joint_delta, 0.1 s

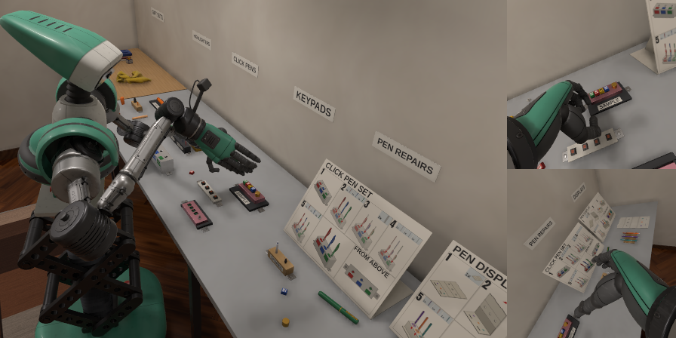R joints 54 87 -13 137 -113 85 -48, 477 -292 408, 66 46 -59, 43 -88 -20, 96, tips 15 -12 123, 21 106 124, 4 106 125, -13 107 122, -28 104 102. L joints 36 25 -44 122 10 -89 73, 504 32 123, 13 -32 -94, -96 -26 -5, 14, tips 17 -27 107, 17 -68 108, 6 -44 75, -10 -40 66, -21 -39 60. Torso joints 246. Base. Camera 223 -1138 919, 27 79 -54, 95 -29 6

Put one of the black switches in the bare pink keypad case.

R500501500500501499500500 L511466427450450451484501t501500500i500500500m500500500r500500500l500500501 B500500500
